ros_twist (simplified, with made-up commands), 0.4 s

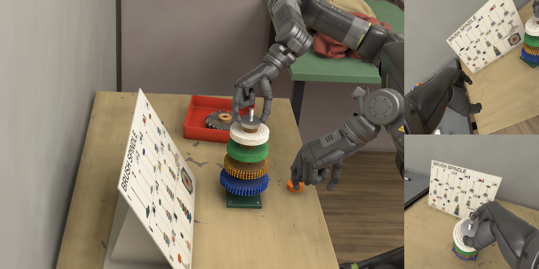R 491 72 230, 0 50 -87, 100 0 0, 28, tips 14 17 124, 14 76 125, 7 45 63, -10 43 56, -22 42 51. L 394 365 242, 0 0 -100, -100 0 0, 36, tips 15 -12 124, 15 -81 125, 6 -44 74, -10 -40 66, -22 -39 59. Base. Camera 723 1479 1027, -7 -85 -51, -100 5 6

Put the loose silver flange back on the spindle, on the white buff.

right_twist: {linear: {x: -0.002, y: -0.004, z: -0.003}, angular: {x: 0.00, y: 0.00, z: 0.00}}
right_gripper: {position: 0.013}
right_thumb: {thumb_x: 0.000, thumb_y: 0.000, thumb_z: 0.000}
right_index: {index_x: 0.000, index_y: 0.000, index_z: 0.000}
right_middle: {middle_x: 0.000, middle_y: 0.000, middle_z: 0.000}
right_ring: {ring_x: 0.000, ring_y: 0.000, ring_z: 0.000}
right_little: {little_x: 0.000, little_y: 0.000, little_z: 0.000}
left_twist: {linear: {x: 0.000, y: 0.000, z: 0.000}, angular: {x: 0.00, y: 0.00, z: 0.00}}
left_gripper: {position: 0.035}
left_thumb: {thumb_x: 0.000, thumb_y: 0.000, thumb_z: 0.000}
left_index: {index_x: 0.000, index_y: 0.000, index_z: 0.000}
left_middle: {middle_x: 0.000, middle_y: 0.000, middle_z: 0.000}
left_ring: {ring_x: 0.000, ring_y: 0.000, ring_z: 0.000}
left_little: {little_x: 0.000, little_y: 0.000, little_z: 0.000}
cmd_vel: {linear: {x: 0.000, y: 0.000}, angular: {z: 0.000}}
